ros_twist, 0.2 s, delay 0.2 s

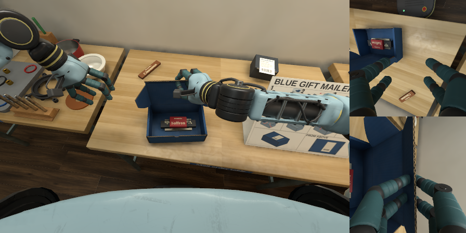R 457 -31 259, 74 43 -52, 58 1 82, 0, tips 19 -2 128, 19 10 132, -19 6 129, -19 -7 130. L 411 236 254, 0 -34 -94, 0 94 -34, 58, tips 18 37 131, 19 -37 131, -19 -37 131, -19 37 131. Base. Head 0 60. Camera 116 1 630, 49 0 -87, -1 -100 0

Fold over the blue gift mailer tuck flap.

right_twist: {linear: {x: -0.004, y: -0.001, z: -0.060}, angular: {x: 0.01, y: -1.16, z: -0.02}}
right_gripper: {position: 0.000}
right_thumb: {thumb_x: 0.000, thumb_y: 0.000, thumb_z: 0.000}
right_index: {index_x: 0.000, index_y: -0.002, index_z: -0.006}
right_middle: {middle_x: 0.000, middle_y: 0.000, middle_z: 0.000}
right_ring: {ring_x: 0.000, ring_y: 0.000, ring_z: 0.000}
left_twist: {linear: {x: 0.002, y: -0.001, z: 0.000}, angular: {x: 0.00, y: 0.00, z: 0.00}}
left_gripper: {position: 0.058}
left_thumb: {thumb_x: 0.000, thumb_y: 0.000, thumb_z: 0.000}
left_index: {index_x: 0.000, index_y: 0.000, index_z: 0.000}
left_middle: {middle_x: 0.000, middle_y: 0.000, middle_z: 0.000}
left_ring: {ring_x: 0.000, ring_y: 0.000, ring_z: 0.000}
cmd_vel: {linear: {x: 0.000, y: 0.000}, angular: {z: 0.00}}
head: {pan: 0.00, tilt: 0.00}
